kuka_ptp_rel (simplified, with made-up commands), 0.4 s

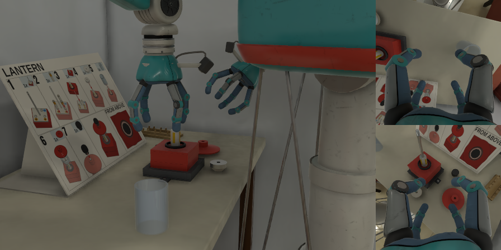R joints 0 27 -18 123 47 -69 104, 379 -154 158, 40 61 -68, 40 -79 -47, 67, tips 0 -40 123, 40 0 123, 0 40 123, -40 0 123. L joints 79 47 -99 126 -108 66 -95, 305 155 170, -2 -1 -100, -97 23 1, 84, tips 0 49 124, 49 0 124, 0 -48 123, -48 0 123. Torso joints 589. Base. Camera -231 739 357, 61 -76 -24, -78 -63 0

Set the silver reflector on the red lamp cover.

R: PTP_REL {A1 10.04, A2 1.45, A3 -14.58, A4 -1.58, A5 -8.87, A6 -11.02, A7 -7.44}
R: GRIP(66.8)
L: PTP_REL {A1 -5.14, A2 11.45, A3 -8.82, A4 9.60, A5 -14.69, A6 -4.06, A7 -6.69}
